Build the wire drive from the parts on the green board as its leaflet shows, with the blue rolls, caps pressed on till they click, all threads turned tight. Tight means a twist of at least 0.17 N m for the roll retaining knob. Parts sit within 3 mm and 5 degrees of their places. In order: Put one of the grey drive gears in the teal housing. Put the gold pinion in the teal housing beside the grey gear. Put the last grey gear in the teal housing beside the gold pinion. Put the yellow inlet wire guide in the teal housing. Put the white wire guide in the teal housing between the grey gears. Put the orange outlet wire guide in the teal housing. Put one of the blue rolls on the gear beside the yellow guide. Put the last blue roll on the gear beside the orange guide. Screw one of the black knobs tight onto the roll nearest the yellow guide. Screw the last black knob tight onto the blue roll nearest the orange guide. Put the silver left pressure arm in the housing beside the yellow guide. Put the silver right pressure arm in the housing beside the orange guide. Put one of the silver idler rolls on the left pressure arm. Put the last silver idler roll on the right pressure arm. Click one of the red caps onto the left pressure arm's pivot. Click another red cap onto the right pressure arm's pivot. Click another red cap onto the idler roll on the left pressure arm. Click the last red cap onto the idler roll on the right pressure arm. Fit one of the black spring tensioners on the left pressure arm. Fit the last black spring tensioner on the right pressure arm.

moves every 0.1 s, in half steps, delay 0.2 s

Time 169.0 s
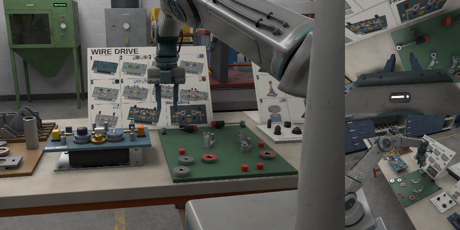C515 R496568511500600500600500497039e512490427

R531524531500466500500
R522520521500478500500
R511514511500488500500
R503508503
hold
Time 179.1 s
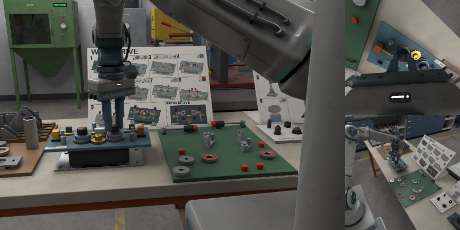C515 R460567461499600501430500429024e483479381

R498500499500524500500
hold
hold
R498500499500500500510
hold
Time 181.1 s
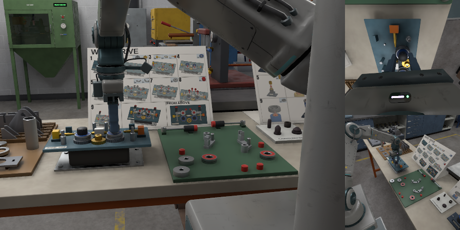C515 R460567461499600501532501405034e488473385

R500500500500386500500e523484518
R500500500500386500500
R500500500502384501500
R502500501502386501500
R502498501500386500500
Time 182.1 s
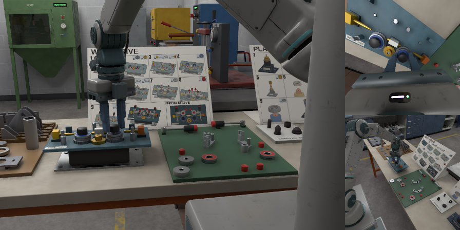C515 R460567461499600501566500575034e502464396

R500500500500386500500e523496519
R500500500502386501500
R501500498502386501500
R501500498500386500500
R502500501500386500500
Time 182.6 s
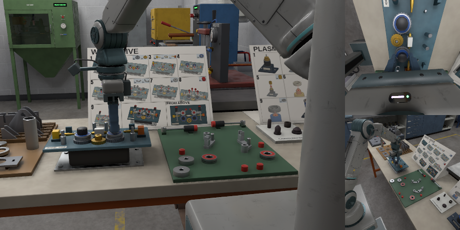C515 R460567461499600500479500598034e509463402

R499500502500386500500e522502521
R500500500500386500500
R501500498500386500500
R502500501500386500500
R502500501500392500500
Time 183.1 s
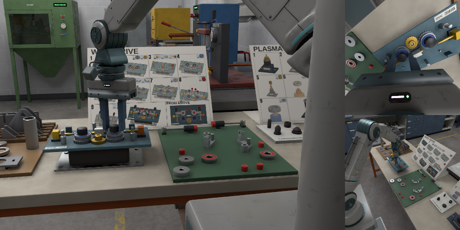C515 R460567461499600500405499530034e516463409

R500500500500418500500
R500500500500450500481
R500500500500478500500
hold
hold
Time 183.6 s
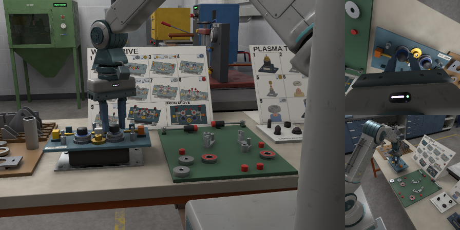C515 R460567461500600500418500442024e521464414

hold
hold
R498500499499532502500
R498500499499566502500e482492480
R498500499500592500500
R498500499500608500500
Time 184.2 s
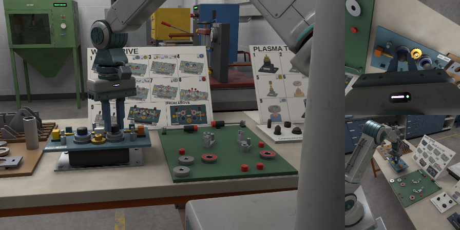C515 R460567461499600500415500447024e521464414

R498500499500618500500
R498500499500620500500
R498500499500618500500
R498500499500618500500
R498500499500620500500e470500471
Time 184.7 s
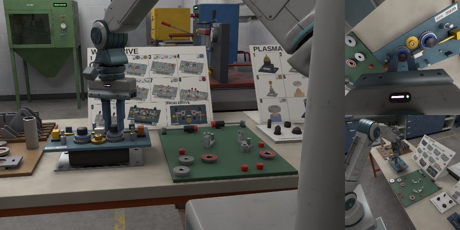C515 R461567461499600500408499540024e514463408

R498500499500620500500
R498500499500618500500
R497500501500618500500
R497500501500620500500
R497500501500620500500e470510471
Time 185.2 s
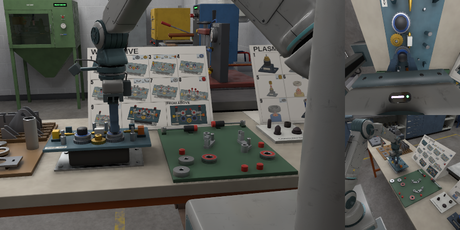C515 R461567461499600500493500600024e507463401

R497500501499618502500
R497500501499618502500
R497500501500620500500
R497498501499620502500e469514475
R497498501499618502500
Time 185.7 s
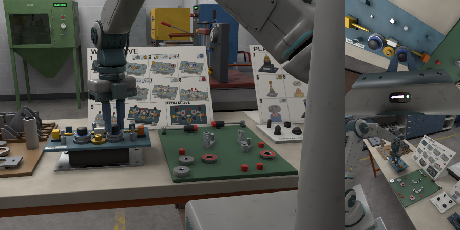C515 R461567461499600501585500553024e500465395

R497498501500618500500
R497498501500620500500
R497498501500620500500
R499498502500618500500e471522476
R499498502500618500500
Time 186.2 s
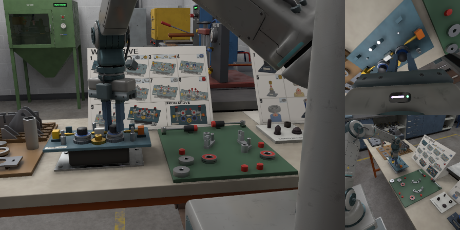C515 R461567461500600500591500459024e493469389

R499498502500620500500
R499498502500620500500
R499498502500620500500e476528480
R499498502500618500500
R500498500500618500500
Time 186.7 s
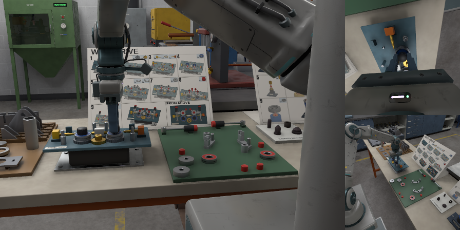C515 R460567461500600500495500400024e486475383

R498498499499614502500e479526483
R498498499499586502500
R498498499500552500500
R498498499500524500500
hold
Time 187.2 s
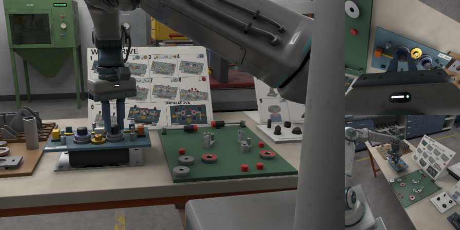C515 R461567461499600500414500449024e480482379

hold
R498498499499500502510
R498498499500500500509
R500498500500498500500
hold
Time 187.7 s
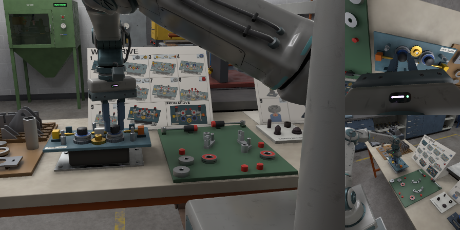C515 R460567461499600500409499459034e480483379

R504500501500494500500
R502502501500470500500
R502500501500438500500
R502500501500408500500
R502500501500390500500e517480513
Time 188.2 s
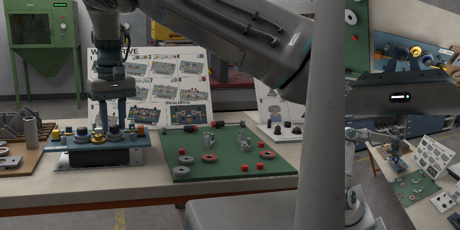C515 R460567461499600500413500451033e480482379

R500500500502384501500
R499500497500382500500
R500498500500382500500
R501498503500382500500
R500500500502380501500e523478518
